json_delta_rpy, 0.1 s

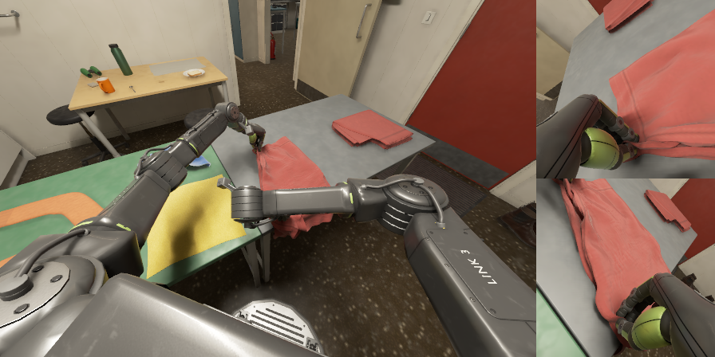R 381 105 832, 0 1 -100, 93 -37 0, 0, tips 16 44 122, 21 57 125, 4 55 124, -13 52 122, -28 54 109. L 677 263 833, 1 0 -100, -83 55 -1, 0, tips 15 -39 125, 25 -50 126, 3 -50 125, -13 -47 122, -28 -48 109. Base. Head 18 48. Camera 98 27 1329, 64 21 -74, 31 -95 0

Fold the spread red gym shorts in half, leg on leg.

{"right": {"position": {"x": -0.1, "y": 0.4, "z": -1.0}}, "left": {"position": {"x": -0.2, "y": 0.0, "z": -0.6}}}
